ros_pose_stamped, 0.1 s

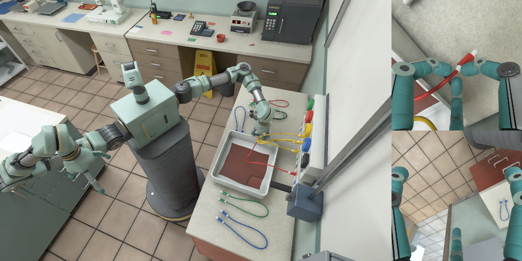R 218 -344 441, 0 0 -100, 57 82 0, 142, tips 0 -82 147, 71 41 147, -71 41 147. L 392 512 54, -6 13 -99, -43 89 15, 16, tips 0 15 133, 14 -8 133, -14 -8 133. Base. Camera 768 -232 1132, -50 35 -79, 65 76 -8
right_pose: {position: {x: 0.2180, y: -0.3440, z: 0.4406}, orientation: {x: 0.300, y: 0.954, z: 0.001, w: 0.000}}
right_gripper: {position: 0.1421}
right_thumb: {thumb_x: 0.0000, thumb_y: -0.0818, thumb_z: 0.1467}
right_index: {index_x: 0.0707, index_y: 0.0408, index_z: 0.1467}
right_middle: {middle_x: -0.0707, middle_y: 0.0408, middle_z: 0.1467}
left_pose: {position: {x: 0.3918, y: 0.5115, z: 0.0539}, orientation: {x: 0.224, y: -0.972, z: -0.072, w: 0.016}}
left_gripper: {position: 0.0159}
left_thumb: {thumb_x: 0.0000, thumb_y: 0.0154, thumb_z: 0.1330}
left_index: {index_x: 0.0141, index_y: -0.0085, index_z: 0.1329}
left_middle: {middle_x: -0.0138, middle_y: -0.0079, middle_z: 0.1332}
base: {forward: 0.0000, left: 0.0000, turn_left: 0.000}

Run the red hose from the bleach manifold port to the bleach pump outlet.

left_pose: {position: {x: 0.3921, y: 0.5102, z: 0.0546}, orientation: {x: 0.224, y: -0.972, z: -0.072, w: 0.016}}
left_gripper: {position: 0.0067}
left_thumb: {thumb_x: 0.0000, thumb_y: 0.0114, thumb_z: 0.1330}
left_index: {index_x: 0.0095, index_y: -0.0054, index_z: 0.1329}
left_middle: {middle_x: -0.0088, middle_y: -0.0049, middle_z: 0.1332}
base: {forward: 0.0001, left: 0.0000, turn_left: 0.000}
